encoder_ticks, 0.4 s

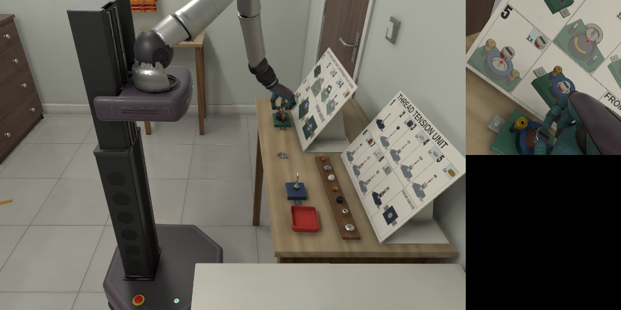R joints -31 60 13 98 70 -32 -43, 503 307 872, 1 0 -100, 100 3 1, 9, tips 18 29 107, 18 62 108, 6 44 63, -10 41 57, -22 42 52. Torso joints 806. Base. Camera 306 -1030 1563, -1 82 -57, 100 1 1
1692,2729,2191,3168,2840,1682,1562,9,18,29,107,18,62,108,6,44,63,-10,41,57,-22,42,52,806,0,0,2048

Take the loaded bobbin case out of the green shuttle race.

1692,2697,2192,3181,2874,1687,1529,0,19,38,103,20,52,104,6,45,63,-10,42,56,-22,42,51,806,0,0,2048
